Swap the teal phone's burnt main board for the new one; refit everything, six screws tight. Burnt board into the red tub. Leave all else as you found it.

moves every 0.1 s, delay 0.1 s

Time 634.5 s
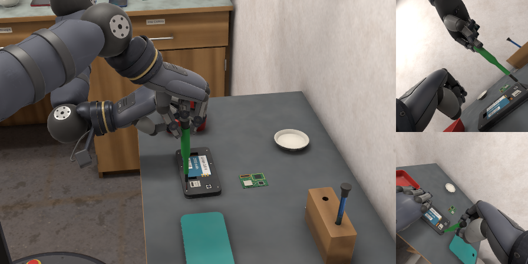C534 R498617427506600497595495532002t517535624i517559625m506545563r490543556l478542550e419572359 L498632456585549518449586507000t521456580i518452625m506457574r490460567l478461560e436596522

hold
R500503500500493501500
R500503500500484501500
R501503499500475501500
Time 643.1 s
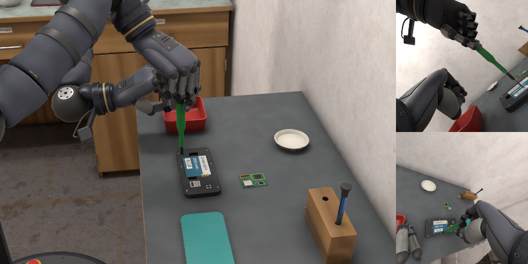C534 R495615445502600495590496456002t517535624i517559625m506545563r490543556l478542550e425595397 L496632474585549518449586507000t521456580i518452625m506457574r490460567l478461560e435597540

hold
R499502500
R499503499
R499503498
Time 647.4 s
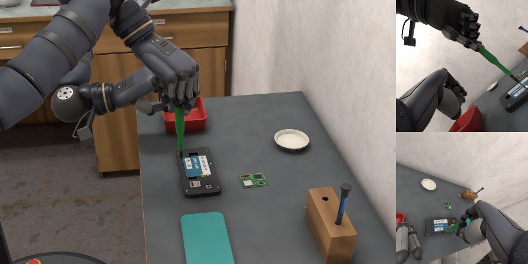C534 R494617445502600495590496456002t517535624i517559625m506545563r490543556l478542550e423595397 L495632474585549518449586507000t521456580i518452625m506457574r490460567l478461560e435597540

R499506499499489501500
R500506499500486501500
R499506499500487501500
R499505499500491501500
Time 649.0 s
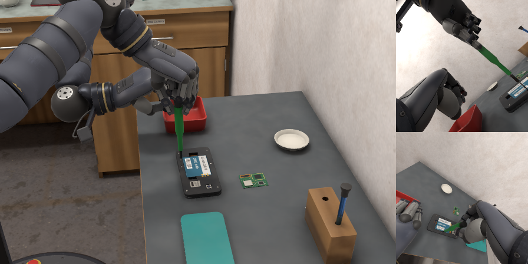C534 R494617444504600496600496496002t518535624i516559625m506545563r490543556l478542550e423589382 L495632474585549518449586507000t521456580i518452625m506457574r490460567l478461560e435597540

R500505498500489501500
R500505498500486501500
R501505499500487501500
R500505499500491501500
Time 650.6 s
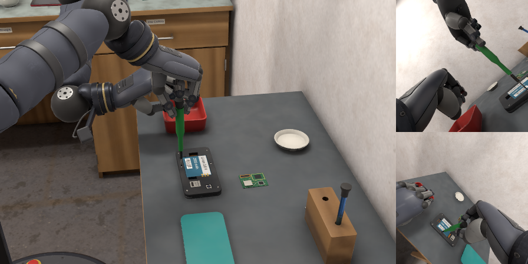C534 R495617444506600498593496537002t516534624i516559625m506545563r490543556l478542550e425580369 L495632474585549518449586507000t521456580i518452625m506457574r490460567l478461560e435597540

R500505500499485500500
R501504500499477501500
R501504500500471501500
R501504500500468501500
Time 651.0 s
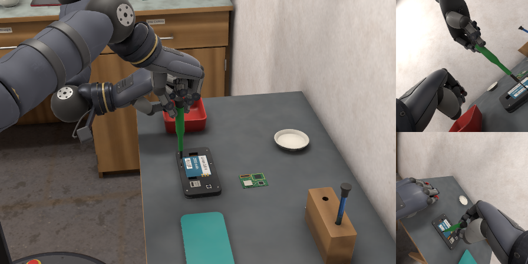C534 R495617444506600498584496554002t515534624i516558625m506545563r490543556l478542550e427576365 L495632474585549518449586507000t521456580i518452625m506457574r490460567l478461560e435597540

R501503500500467501500
R501503500500467501500
R501503500500467500500
R500503500500466500500
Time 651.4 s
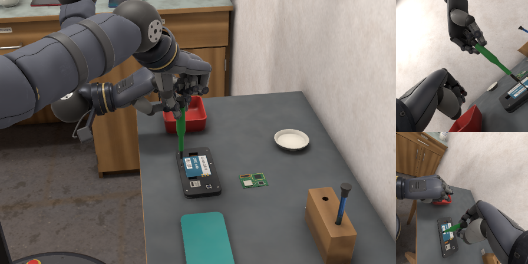C534 R495617445506600501549496587002t514534624i516558625m506545563r490543556l478542550e435565359 L495632474585549518449586507000t521456580i518452625m506457574r490460567l478461560e435597540

R500503500500466501500
R500503500500467501500
R500503500500468501500
R500502500500473500500t503521493
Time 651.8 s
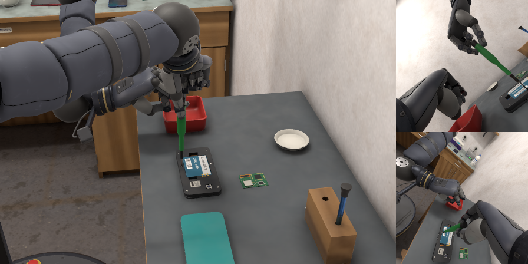C534 R495617445505600503503496600002t513534624i516558625m506545563r490543556l478542550e444561361 L495632474585549518449586507000t521456580i518452625m506457574r490460567l478461560e435597540

R500502501500480500500
R500502500500489501500
Rt504522492
R500503500
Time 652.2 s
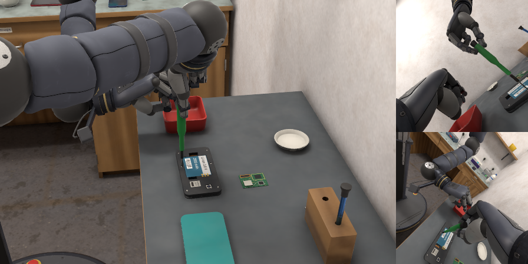C534 R495617445503600505474496596003t513534624i516558625m506545563r490543556l478542550e449561365 L496632474585549518449586507000t521456580i518452625m506457574r490460567l478461560e435597540

hold
hold
R500501500
R500500500
R500498500
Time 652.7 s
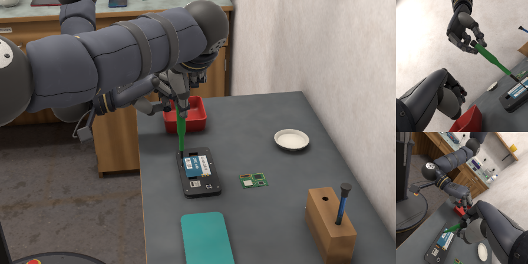C534 R495617445503600505474496596003t514534624i516558625m506545563r490543556l478542550e450561365 L495632474585549518449586507000t521456580i518452625m506457574r490460567l478461560e435597540

R500496500500502499500
R500496500500511499500
R499498500500522500500
R498500499500534500500t505522491i504478490
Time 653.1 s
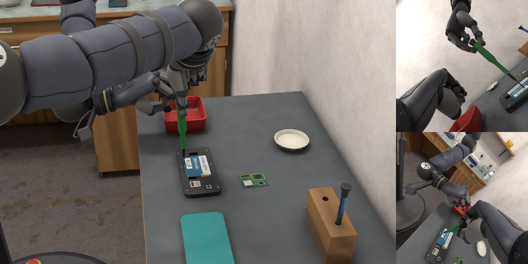C534 R496616445504600504490497599003t514534624i516558625m506545563r490543556l478542550e446560362 L496632474585549518449586507000t521456580i518452625m506457574r490460567l478461560e435597540

R498500500501543500500e467514489
R499499501501548499500e457534502
R499500500500550500500e458540512
R500500500500551500500
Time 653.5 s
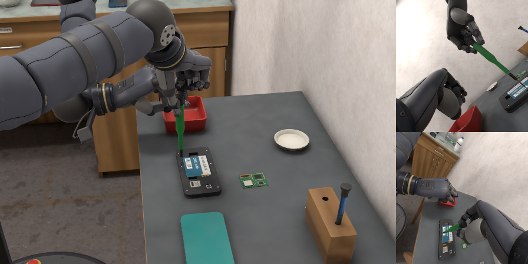C534 R495616445506600502546496589003t515534624i517558625m506545563r490543556l478542550e435567360 L496632474585549518449586507000t521456580i518452625m506457574r490460567l478461560e435597540

R500500501499551499500
R500500501499552499500
R500500500499553500500
R500500500499553500500
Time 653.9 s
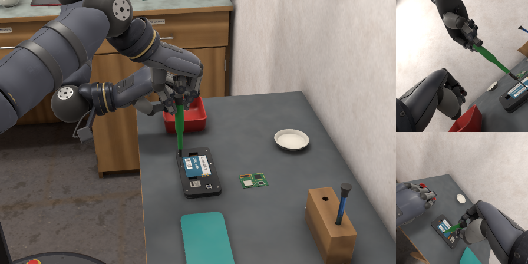C534 R495616445505600497597496524003t515534624i517558625m506545563r490543556l478542550e421587377 L496632474585549518449586507000t521456580i518452625m506457574r490460567l478461560e435597540

R500500501499551500500
R499500501499543500500
R499500501499533501500
R499501500499520501500
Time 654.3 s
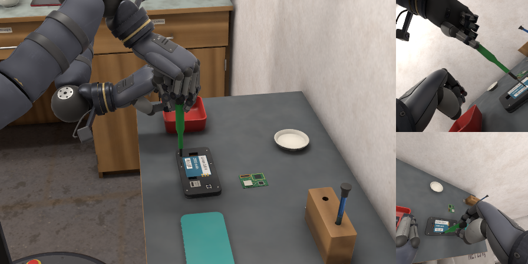C534 R495616445503600495594496467003t515534624i517558625m506545563r490543556l478542550e419596396 L496632474585549518449586507000t521456580i518452625m506457574r490460567l478461560e435597540

hold
R499502500
hold
hold
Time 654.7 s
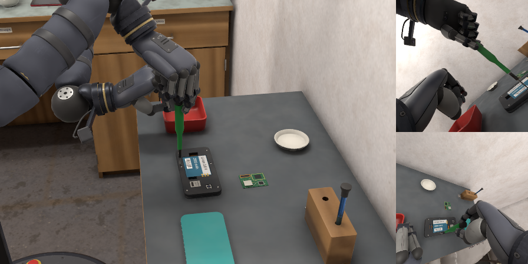C534 R495616445502600494590496456003t515534624i517558625m506545563r490543556l478542550e420597403 L496632474585549518449586507000t521456580i518452625m506457574r490460567l478461560e435597540

hold
hold
R501501501
R501501501
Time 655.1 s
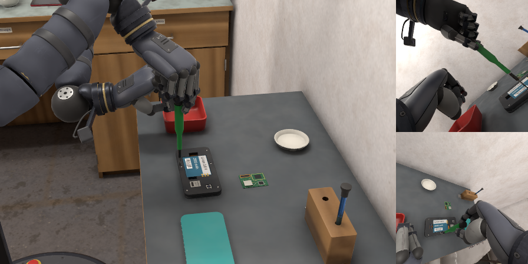C534 R495616445502600494590496456003t515534624i517558625m506545563r490543556l478542550e420597403 L496632474585549518449586507000t521456580i518452625m506457574r490460567l478461560e435597540

R500502501
R500502501t505522492
R500502501
hold
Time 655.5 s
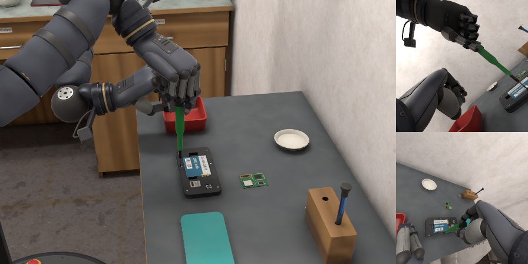C534 R495617445502600494590496456003t516534624i517558625m506545563r490543556l478542550e420597403 L496632474585549518449586507000t521456580i518452625m506457574r490460567l478461560e435597540

hold
hold
R500499499
R500497500
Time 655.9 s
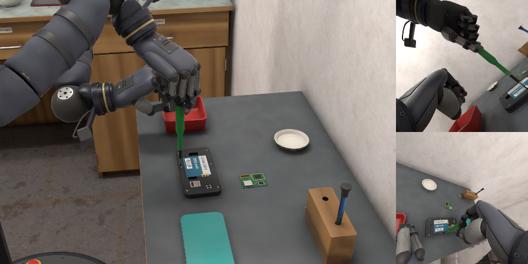C534 R495617445502600494590496456003t517534624i517558625m506545563r490543556l478542550e420597403 L496632474585549518449586507000t521456580i518452625m506457574r490460567l478461560e435597540

hold
R501499501
hold
R500500501
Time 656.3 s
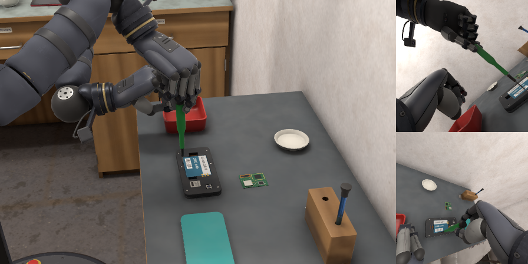C534 R495616446502600494590496456003t518534624i517558625m506545563r490543556l478542550e420597404 L496632474585549518449586507000t521456580i518452625m506457574r490460567l478461560e435597540

Rt501523492i503479491
hold
hold
R498501499i498477489
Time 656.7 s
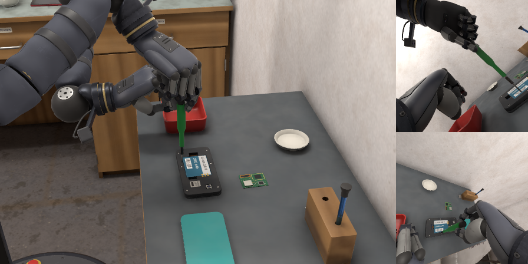C534 R495616446502600494590496456002t515535624i523558625m506545563r490543556l478542550e420597404 L496632474585549518449586507000t521456580i518452625m506457574r490460567l478461560e435597540

R497501497t506521492i497477489
R497502498t509521492
R499502499
Ri502478490
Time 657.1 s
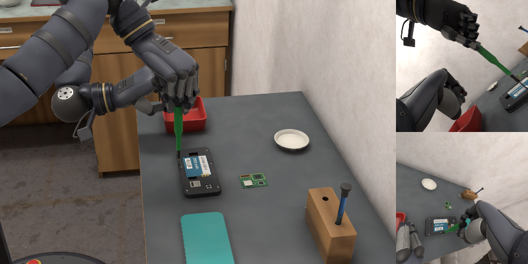C534 R494617445502600494590496456002t517534624i517558625m506545563r490543556l478542550e419597403 L495632474585549518449586507000t521456580i518452625m506457574r490460567l478461560e435597540

R500502500
Rt503523491i504479491
Rt500522491
hold
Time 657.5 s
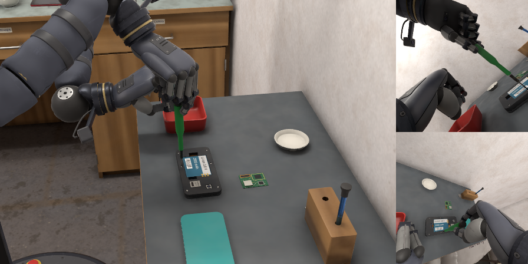C534 R494617445502600494590496456002t520534624i516558625m506545563r490543556l478542550e419597403 L496632474585549518449586507000t521456580i518452625m506457574r490460567l478461560e435597540

hold
R501499500
R500497500
R500497501t499522492
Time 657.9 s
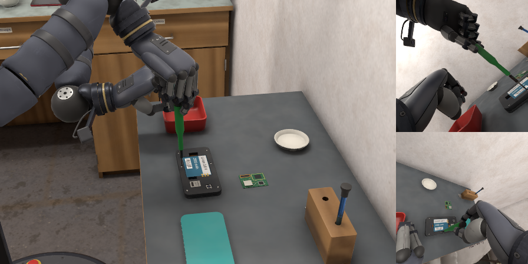C534 R494617445501600494590496456002t520534624i516558625m506545563r490543556l478542550e419597403 L496632474585549518449586507000t521456580i518452625m506457574r490460567l478461560e435597540

R499499502
hold
hold
R500501500
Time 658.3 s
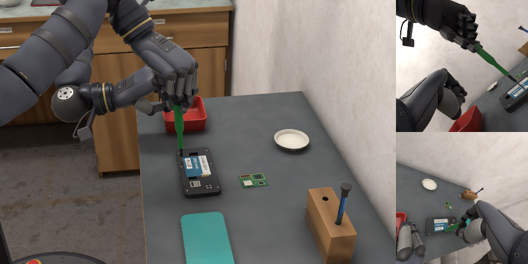C534 R494616446502600494590496456003t519534624i516558625m506545563r490543556l478542550e419597403 L496632474585549518449586507000t521456580i518452625m506457574r490460567l478461560e435597540

Rt499522491
hold
hold
R499499499
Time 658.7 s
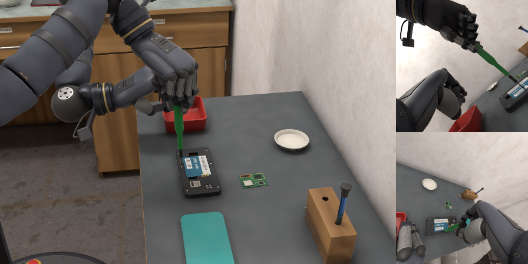C534 R494617446501600494590496456002t518534624i516558625m506545563r490543556l478542550e419597403 L496632474585549518449586507000t521456580i518452625m506457574r490460567l478461560e435597540

R498500498
Rt499522491i504478490
R500502500
R500502500
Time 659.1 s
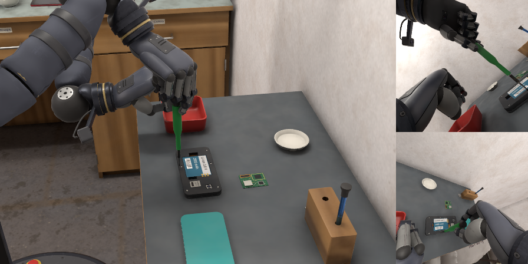C534 R493617445502600494590496456003t517534624i516558625m506545563r490543556l478542550e419597403 L496632474585549518449586507000t521456580i518452625m506457574r490460567l478461560e435597540

hold
hold
R500502500
hold
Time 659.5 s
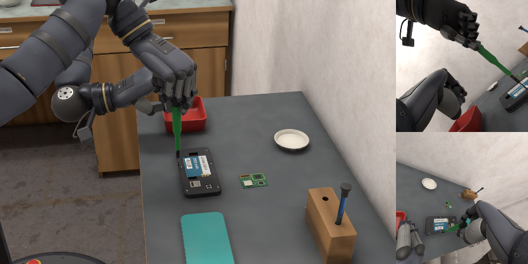C534 R493617445502600494590496456002t515534624i517558625m506545563r490543556l478542550e418597403 L496632474585549518449586507000t521456580i518452625m506457574r490460567l478461560e435597540

hold
R500499500
R500497500t504522492
R503497500
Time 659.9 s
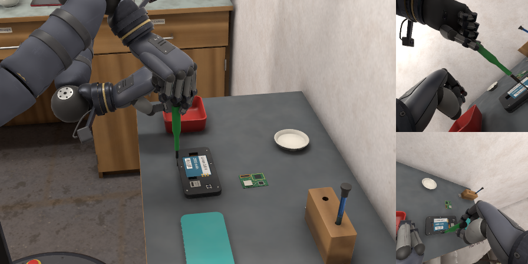C534 R493617445501600494590496456002t514534624i517558625m506545563r490543556l478542550e418597403 L496632474585549518449586507000t521456580i518452625m506457574r490460567l478461560e435597540

R504498500e506498499
R503500500
R501501500
hold
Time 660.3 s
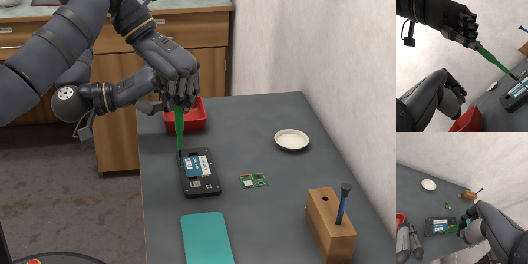C534 R495616445502600494590496456003t515534624i517558625m506545563r490543556l478542550e420597403 L496632474585549518449586507000t521456580i518452625m506457574r490460567l478461560e435597540

hold
Rt505523492i503479491
hold
hold
R500499500
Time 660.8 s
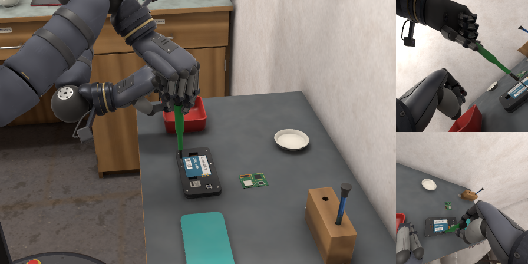C534 R495617445502600494590496456003t517534624i516558625m506545563r490543556l478542550e420597403 L496632474585549518449586507000t521456580i518452625m506457574r490460567l478461560e435597540

hold
hold
R500499500
Rt502523491
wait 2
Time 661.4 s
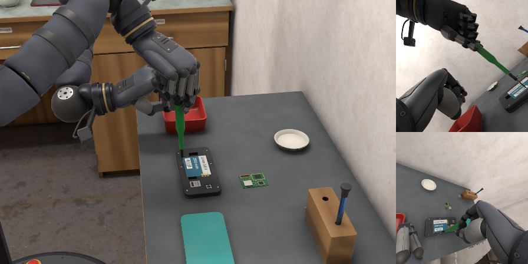C534 R495616445501600494590496456003t517534625i516558625m506545563r490543556l478542550e420597403 L496632474585549518449586507000t521456580i518452625m506457574r490460567l478461560e435597540

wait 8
Rt501523491
hold
hold
R501500499501500501500
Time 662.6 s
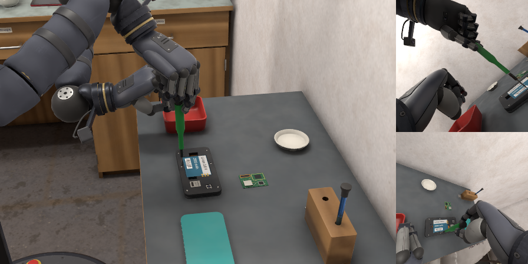C534 R495616445502600494590496456003t516534624i516558625m506545563r490543556l478542550e420597403 L496632474585549518449586507000t521456580i518452625m506457574r490460567l478461560e435597540

R501500499502500503500
hold
R500501500
hold
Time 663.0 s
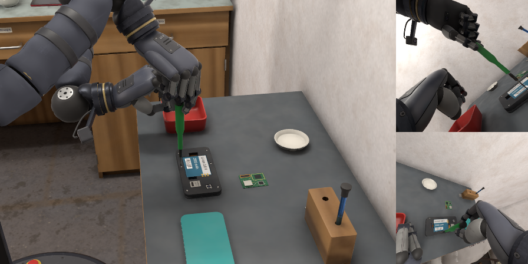C534 R495616445499600496590499456003t516534624i516558625m506545563r490543556l478542550e421597403 L496632474585549518449586507000t521456580i518452625m506457574r490460567l478461560e435597540

hold
hold
hold
R501501501
hold
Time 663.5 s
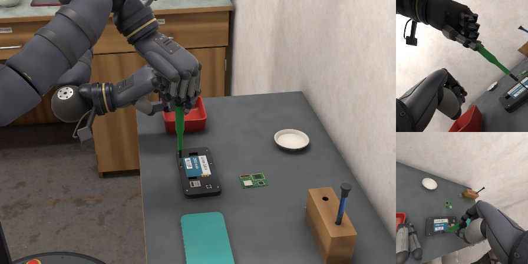C534 R495617445499600496590499456003t516534624i516558625m506545563r490543556l478542550e420597403 L496632474585549518449586507000t521456580i518452625m506457574r490460567l478461560e435597540

R500502500
hold
R500501500
hold
R500501500
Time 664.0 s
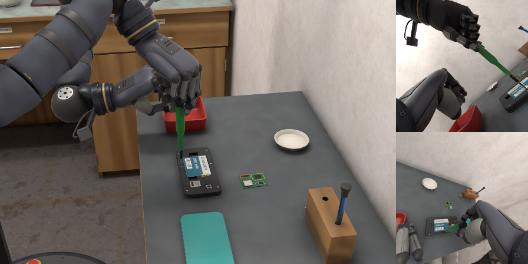C534 R495617445499600496590499456003t516534624i516558625m506545563r490543556l478542550e420597403 L496632474585549518449586507000t521456580i518452625m506457574r490460567l478461560e435597540

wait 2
R500502500
R500503500
hold
R499503500500499500500
R499503500500493500500
R499503499500486500500
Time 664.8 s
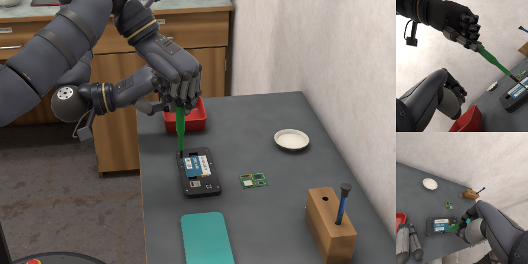C534 R495617445500600496590499457002t516534624i516558625m506545563r490543556l478542550e420597403 L495632474585549518449586507000t521456580i518452625m506457574r490460567l478461560e435597540

R500503499500477501500
R500503499500469501500
R500503499500466500500e502484457
R500503499500466500500
